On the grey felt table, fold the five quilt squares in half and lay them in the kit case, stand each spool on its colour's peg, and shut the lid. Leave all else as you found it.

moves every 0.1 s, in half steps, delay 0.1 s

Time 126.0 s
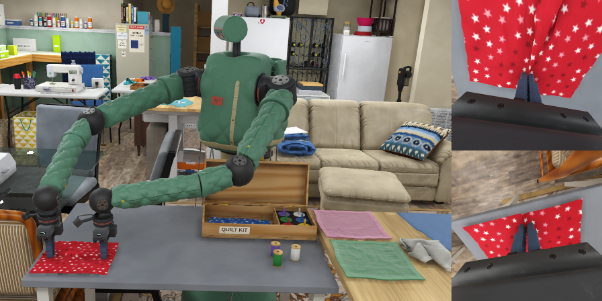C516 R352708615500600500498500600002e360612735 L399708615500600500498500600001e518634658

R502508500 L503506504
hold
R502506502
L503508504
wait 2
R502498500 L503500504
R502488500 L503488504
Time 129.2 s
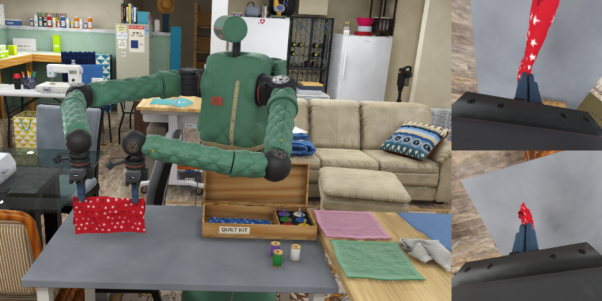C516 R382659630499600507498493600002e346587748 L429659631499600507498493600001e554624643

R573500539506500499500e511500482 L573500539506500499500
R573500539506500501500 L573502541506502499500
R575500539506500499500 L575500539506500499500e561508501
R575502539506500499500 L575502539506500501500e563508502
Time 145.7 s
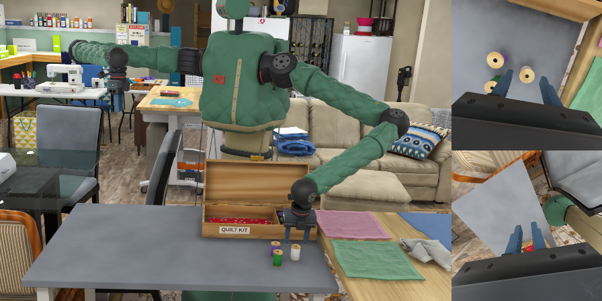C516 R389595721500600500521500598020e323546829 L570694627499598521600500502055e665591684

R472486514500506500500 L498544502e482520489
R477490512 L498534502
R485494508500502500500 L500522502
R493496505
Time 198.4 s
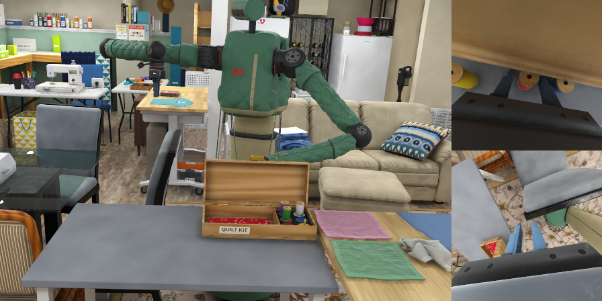C516 R419593799500600500509500600020e342546899 L550701723502569428400500497051e667629788

L502500502
hold
L502500502500500500496
hold
L502502502
L502502502500500500496
hold
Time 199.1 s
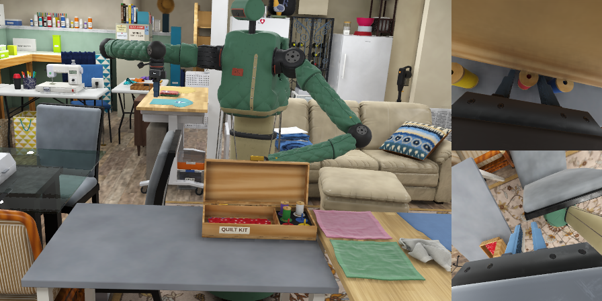C516 R419593799500600500509500600020e342546899 L550701723502570428400500497043e667629788

L502500502500500502496
hold
L502502502500500500496
hold
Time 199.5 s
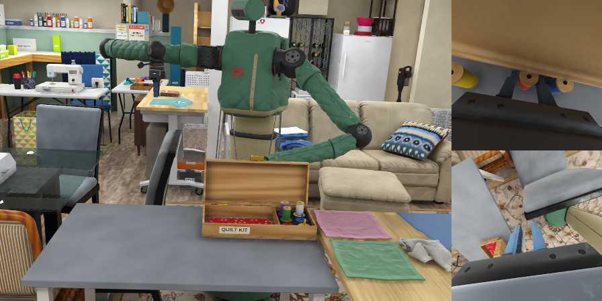C516 R419593799500600500509500600020e342546899 L550700723502570428400499497035e668629789

L502502502500500500496
hold
L502502502500500500496
hold
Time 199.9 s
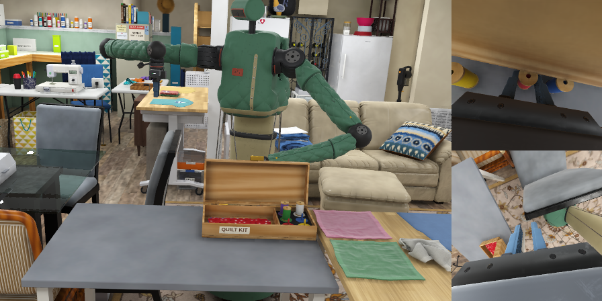C516 R419593799500600500509500600020e342546899 L550701723502570428400500497032e667629789

L502502500500500500496
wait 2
L502502502
L503502506
L502500510
L502500512
L502500512
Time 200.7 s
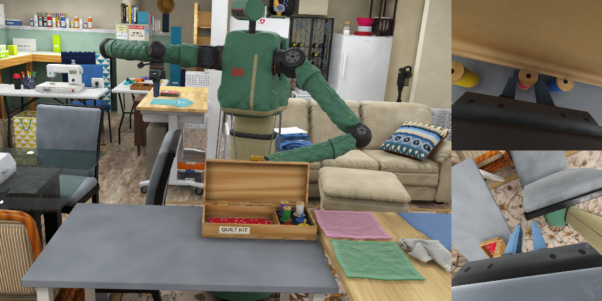C516 R419593799500600500509500600020e342546899 L550700724502570428400500497032e668629789

L502502514
L502502514
L502502514
L502500512
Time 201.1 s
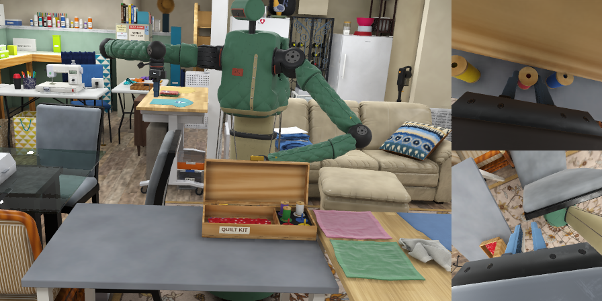C516 R419593799500600500509500600020e342546899 L550700727502570428400500497032e668629790

L502500512
L502500512
L502502514
L500502514
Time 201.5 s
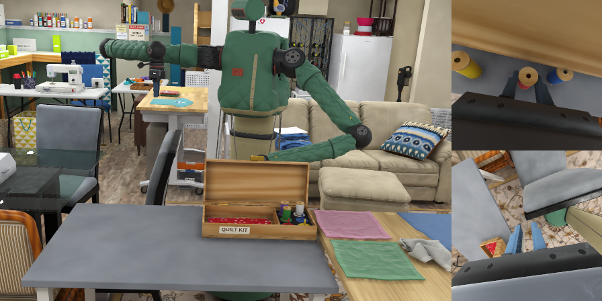C516 R419593799500600500509500600020e342546899 L550700729502570428400500497032e669630791

L502502512
L501500508
hold
hold
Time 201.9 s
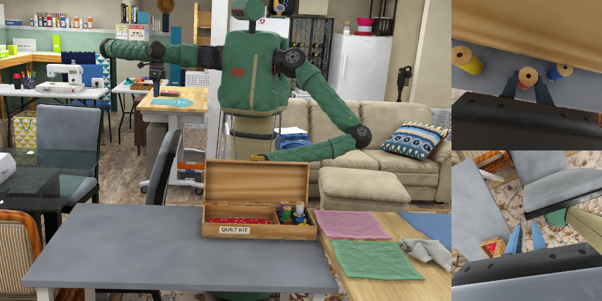C516 R419593799500600500509500600020e342546899 L549700731502570428400500497032e669630791

L505496505
L505486509e503488493
L508472515e509482493
L511460521e516480496
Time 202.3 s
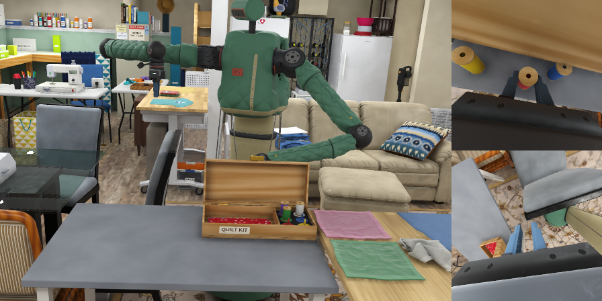C516 R419593799500600500509500600020e342546899 L550698732502570428400500497032e670628791

L518454524e522478499
L522452523e524474500
L532458521500502500500e533468505
L545466519502504500500e546458509
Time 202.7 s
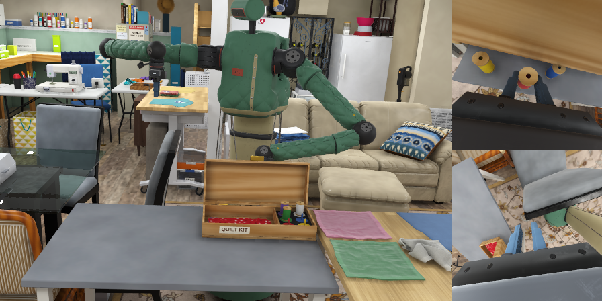C516 R419593799500600500509500600020e342546899 L553688737502570428400500498032e676623792

L563474517504508499500
L579478512504510499500
L589484511506510501500
L591486512506510501500
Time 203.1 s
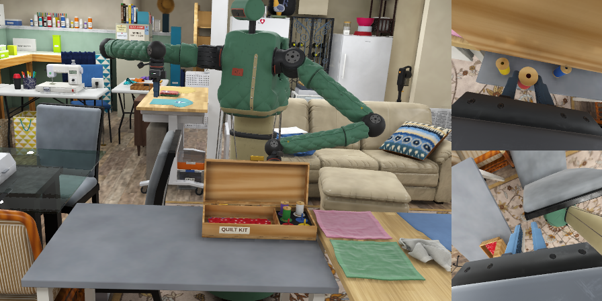C516 R419593799500600500509500600020e342546899 L567683739498572430400500503032e691610798

L593486512506510499500e571414538
L591486512506510499500e564410537
L593486510508508499500
L591486510508508499500
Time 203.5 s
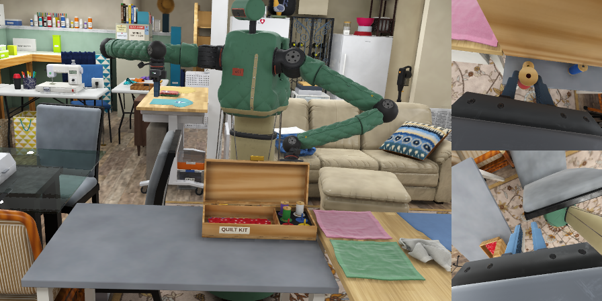C516 R419593799500600500509500600020e342546899 L586680742493575434401500510032e705592807

L586486509506510499500
L582488506506512501500
L570490495506516499500
L556492483506520497500
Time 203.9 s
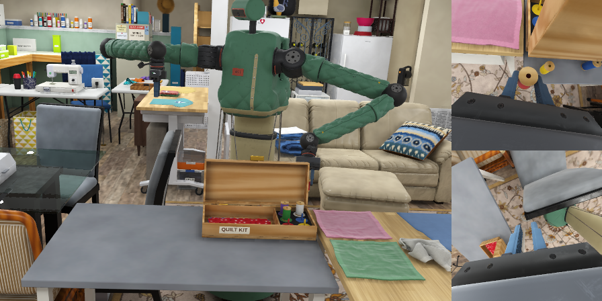C516 R419593799500600500509500600020e342546899 L603677743489578438402500518032e715575817

L534494471506528497500
L522496458506534497500
L513496452506536497500
L509496452506536497500
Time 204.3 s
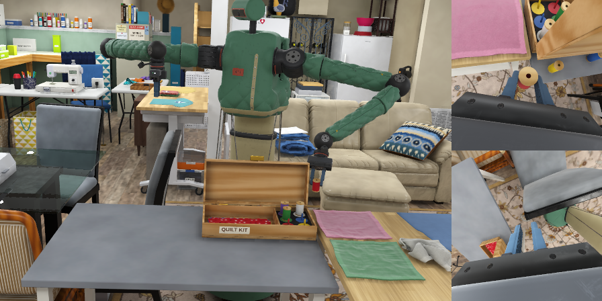C516 R419593799500600500509500600020e342546898 L610676735478581445407501538032e717569820

L507496452504536497500
L509496452503536495500
L509496452503536495500
L509496452503538495500
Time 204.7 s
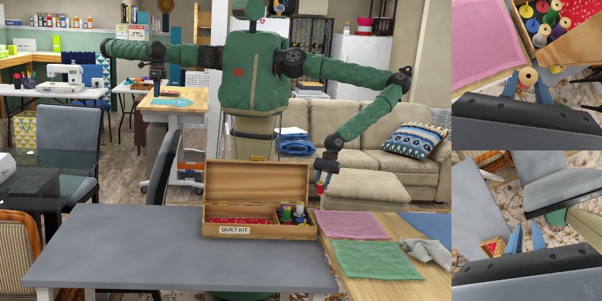C516 R420593799500600500509500600020e342546899 L612675725467583455420501560032e716568818

L509498454503536495500
L509498452506536497500
L501498453506536497500
L491496455504536497500
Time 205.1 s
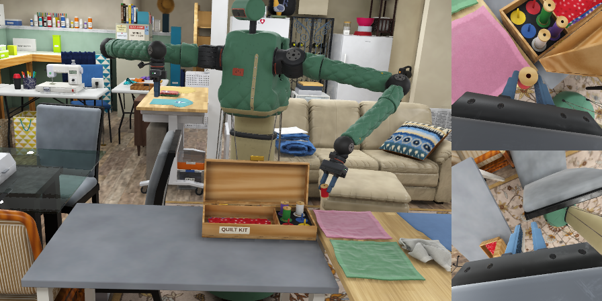C516 R420593799500600500509500600020e342546899 L614674714459585468438500579032e713571813

L477496455500532500500e470524452
L464496453499526506500
L450498451497522509500
L440500453496520511500
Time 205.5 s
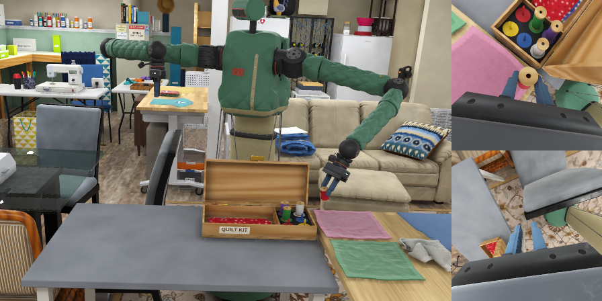C516 R420593799500600500509500600020e342546899 L609674704452585478456499590032e708576804

L432498452496520511500
L432498452496520511500
L432498452496520511500
L434498451496518511500
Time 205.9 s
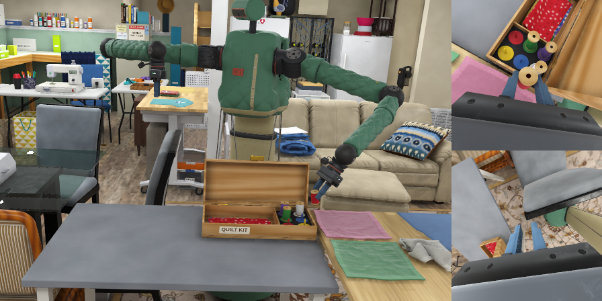C516 R420593799500600500509500600020e342546899 L595673693442580484471498596032e699585794

L434498453496518511500
L434498453498520510500e434542441
L434498453498520510500e430542442
L436500453496518511500e429542444
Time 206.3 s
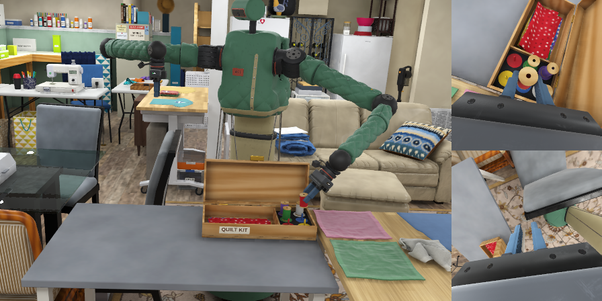C516 R420593799500600500509500600020e342546899 L581673683434575491485498599032e687593784

L443504460496518511500e432542454
L452506467496518511500e435538457
L466512477
L479518485
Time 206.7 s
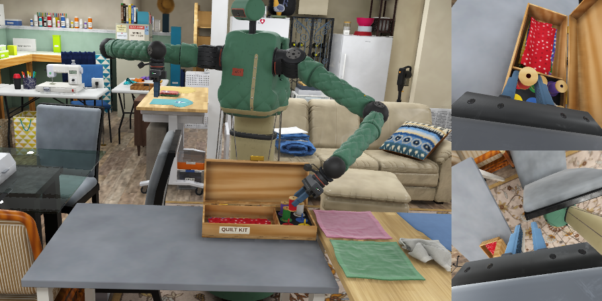C516 R419593799500600500509500600020e342546899 L570674675428569498497500600032e677600777

L491520493500500500500
L496524501
L502520502
L502514502
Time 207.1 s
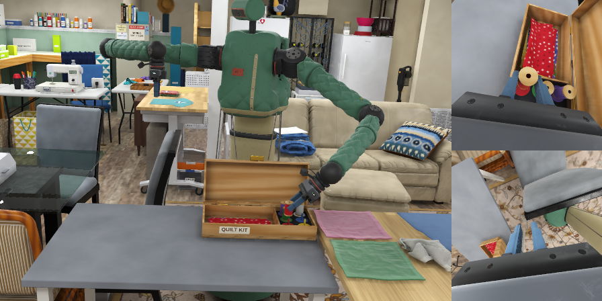C516 R419593799500600500509500600020e342546899 L568679673428569499498500600032e674603776

hold
hold
hold
hold
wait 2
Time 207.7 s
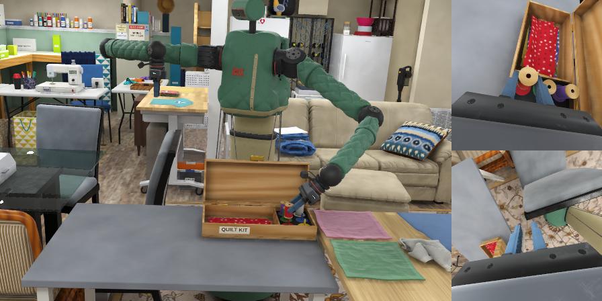C516 R419593799500600500509500600020e342546899 L568680673428569498498500600032e674603776

L498498502
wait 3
L500502502
L500506502
L498508502
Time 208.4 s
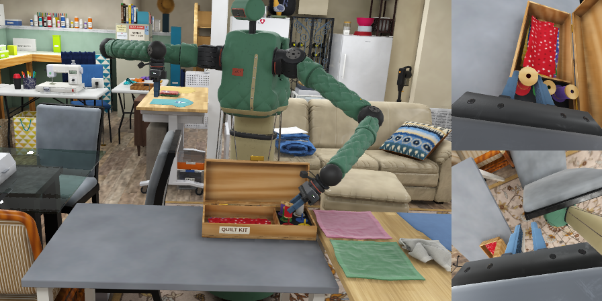C516 R419593799500600500509500600020e342546899 L568680673428569498498500600032e673604776

L498510502
L500510502
L500512502
L500512502
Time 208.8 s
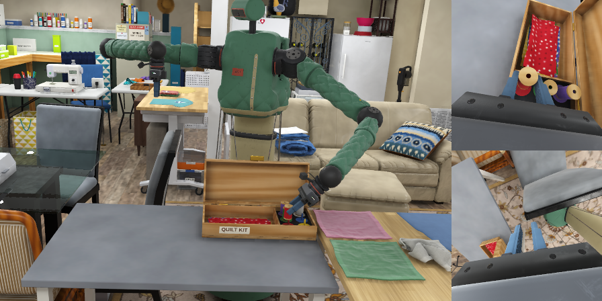C516 R419593799500600500509500600020e342546899 L568681673428569498498500600032e673605776

L500500502
hold
L500500502
hold
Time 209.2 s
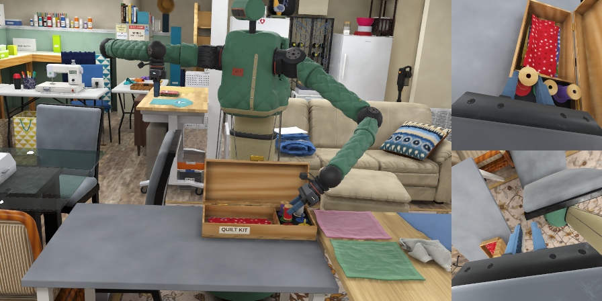C516 R419593799500600500509500600020e342546899 L568681673428569498498500600032e673605776

hold
hold
hold
L504498501
